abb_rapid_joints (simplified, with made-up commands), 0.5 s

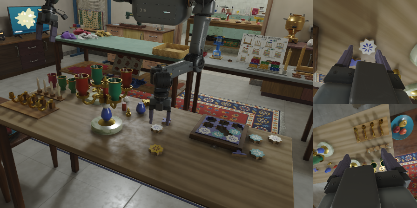R joints 109 92 -102 121 -82 -7 130, 405 -473 358, 31 -3 -95, -19 -98 -3, 94. L joints 8 2 -24 86 55 -95 -20, 444 170 48, 0 1 -100, 19 -98 -1, 68. Torso joints 514. Base. Camera 1406 461 605, -86 -28 -42, -33 94 6
T_ROB_R: MoveAbsJ [108.8,91.6,-101.6,121.4,-81.8,-7.3,130.4], v10, fine, tool0;
T_ROB_R: g_MoveTo 94.0;
T_ROB_L: MoveAbsJ [8.1,1.7,-24.5,86.2,55.5,-95.3,-20.4], v10, fine, tool0;
T_ROB_L: g_MoveTo 68.5;
Set_torso [514.2];
Set_base [0.0,0.0,0.0];

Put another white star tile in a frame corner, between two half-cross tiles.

T_ROB_R: MoveAbsJ [108.8,91.6,-101.6,121.4,-81.8,-7.2,130.4], v10, fine, tool0;
T_ROB_L: MoveAbsJ [8.5,-0.6,-23.1,83.9,54.6,-93.2,-20.8], v30, fine, tool0;
